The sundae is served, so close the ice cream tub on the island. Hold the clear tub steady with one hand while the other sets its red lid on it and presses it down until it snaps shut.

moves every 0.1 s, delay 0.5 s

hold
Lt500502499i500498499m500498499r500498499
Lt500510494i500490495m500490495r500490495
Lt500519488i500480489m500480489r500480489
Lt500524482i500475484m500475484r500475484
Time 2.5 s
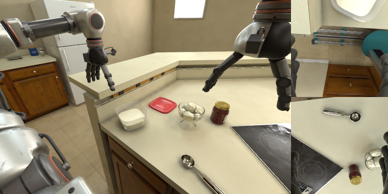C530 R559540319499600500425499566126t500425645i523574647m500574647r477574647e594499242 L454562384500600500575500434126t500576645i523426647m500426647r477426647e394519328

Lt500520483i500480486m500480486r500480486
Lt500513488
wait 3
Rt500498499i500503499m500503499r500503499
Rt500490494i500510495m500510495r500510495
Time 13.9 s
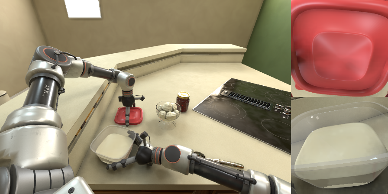C530 R477621343408519534536508593126t500414639i523583641m500583641r477583641e592586269 L477628412500600503499503400126t500594633i523413639m500413638r477413639e423536356

Rt500513506i500496502m500498502r500501502 L497473465499506500500
Rt500520508i500492503m500494502r500497502 L495485456499507501500e472506485
Ri500491503m500491502r500492502 L495493453499507500500e471513486
Rt500517506i500488505m500485502r500488501 L495497452499507500500
Rr500488502 L495498451499507501500
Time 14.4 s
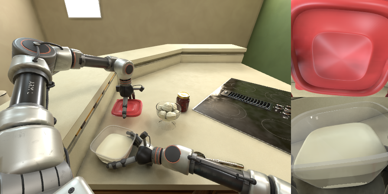C530 R477621343408519534536508593126t500417640i523578644m500569646r477566646e592586269 L476608406500600504492504400126t500594633i523413639m500413638r477413639e415529350

Rm500485503 L495497451499507501500
Rm500486503r500489502 L495497451498507500500
L495498451498507500500
L495499453499506501500e487510490
L495500457499504501500e490494487
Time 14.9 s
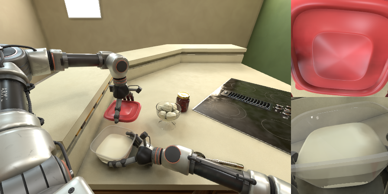C530 R477621343408519534536508593126t500425644i523576645m500570646r477567647e592586269 L474600383501600504480504402126t500594633i523413639m500413638r477413639e400533342

L496500467
L497500478498501500500
L498500489
hold
hold
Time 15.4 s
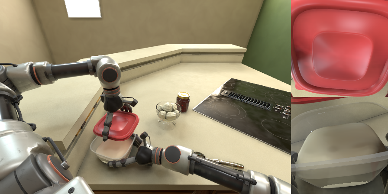C530 R477621343408519534536508593126t500425644i523576645m500569646r477566647e592586269 L472598356502600504468504406126t500594633i523413639m500413638r477413639e390544336

hold
L499508499
L499515499
L499516499
Rt500514505i500491504m500485503r500488502 L499516499
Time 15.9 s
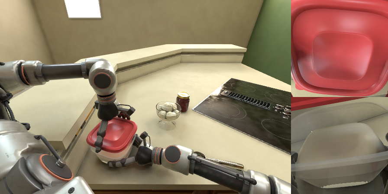C530 R477621343408519534536508593126t500425644i523576645m500569646r477566647e592586269 L470598346501600503466503406126t500594633i523413639m500413638r477413639e387540332

L500513499
L500510500
L500509500
L500508500
L500504500i500504502m500507504
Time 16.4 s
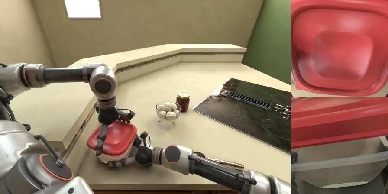C530 R477621343408519534536508593126t500425644i523576645m500569646r477566647e592586269 L470603346501600502466503406126t500594633i523413639m500413638r477413639e387541332

hold
hold
L500504500t500483510i500508504m500510505r500508504
L500506500t500475513i500512506m500515507r500512506
L500507500t500474513i500513506r500513506
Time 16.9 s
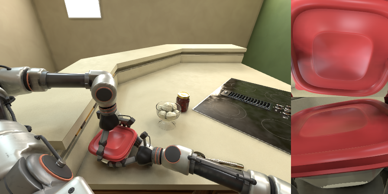C530 R477621343408519534536508593126t500424644i523576645m500569646r477566647e592586269 L470609346501600502466503406126t500594633i523413639m500413638r477413639e387542333

L500509500m500516507
L500510501i500514507m500515507r500515507
L500511500
Rt500513505i500491503m500484503r500487502 L499511500
hold
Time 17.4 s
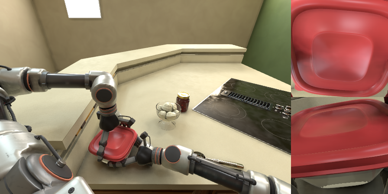C530 R477621343408519534536508593126t500424644i523576645m500569646r477566647e592587269 L470610346502600503466503406126t500593633i523413639m500412638r477412639e387542333

hold
Ri500493503 L500507501
L500503501
L500499500
L500497500
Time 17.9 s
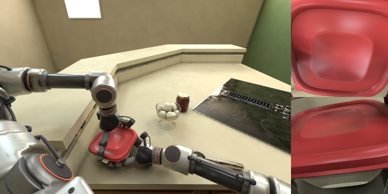C530 R477621343408519534536508593126t500424644i523576645m500569646r477566647e592587269 L470610346502600503466503406126t500593633i523412638m500412638r477412638e387542333

L500497500
hold
hold
Rt500510504i500495502m500488503r500490502 Lt500481510i500510505m500510505r500510505
Rt500503501i500498501m500496501r500497501 Lt500494504i500503502m500503502r500503502
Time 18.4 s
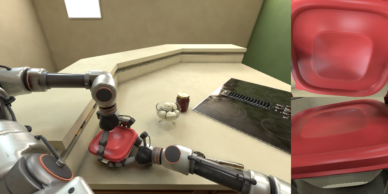C530 R477621343408519534536508593126t500424644i523576645m500569646r477566647e592586269 L470609345501600503466503406126t500593634i523413639m500413639r477413639e387542333

Rt500499500i500501500m500501500r500501500 Lt500501500i500499500m500499500r500499500
Rt500499500i500501499m500501500r500501500 Lt500501499i500499499m500499499r500499499
Rt500499500i500502499m500502500r500502500 Lt500502498i500498498m500498498r500498498
Rt500499500i500502499m500502500r500502500 Lt500502498i500498498m500498498r500498498
Rt500496498i500506496m500507499r500507499 Lt500506494i500493494m500493494r500493494
Rt500491494i500513491m500513494r500515494 Lt500506494i500490493m500491494r500491493
Rt500487490i500518487m500515492r500518491 Lt500503497r500492495
Ri500511492 Li500495497
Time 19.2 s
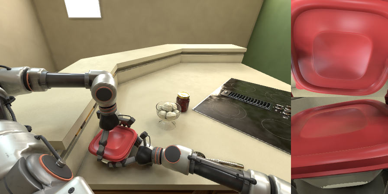C530 R477621343408519534536508593126t500421643i523578644m500571646r477567647e592586269 L470609346502600502466503406126t500594633i523412639m500412638r477412639e387542333

Rt500495496i500503498m500506496
Rt500499500i500497502
Rt500502502i500496503
Ri500496503 Li500501500
R501500499 L500498500
